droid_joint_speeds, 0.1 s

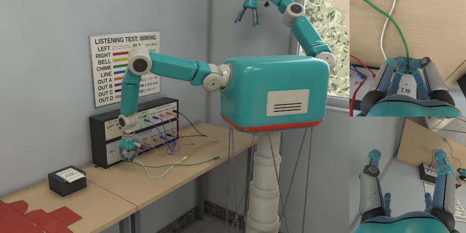R joints 136 28 -87 29 124 -114 -61, 480 -90 1447, 14 10 -98, -17 98 7, 126, tips 0 -73 123, 72 0 123, 0 72 123, -72 0 123. L joints 20 111 -91 106 126 -7 -37, 166 632 832, 20 0 -98, -97 12 -20, 4, tips 0 7 121, 7 0 122, 0 -11 124, -12 0 124. Torso joints 509. Base. Camera -1316 776 1485, 93 -23 -29, -24 -97 -1

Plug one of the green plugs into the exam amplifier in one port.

[0.00, 0.01, 0.00, 0.02, 0.00, 0.00, 0.01, 0.00, 0.000, 0.000, 0.000, 0.000, 0.000, 0.000, 0.000, 0.000, 0.000, 0.000, 0.000, 0.000, 0.04, -0.13, 0.09, -0.32, 0.54, -0.23, -0.58, 1.00, 0.000, 0.000, 0.000, 0.000, 0.000, 0.000, 0.000, 0.000, 0.000, 0.000, 0.000, 0.000, 0.000, 0.000, 0.000, 0.00]
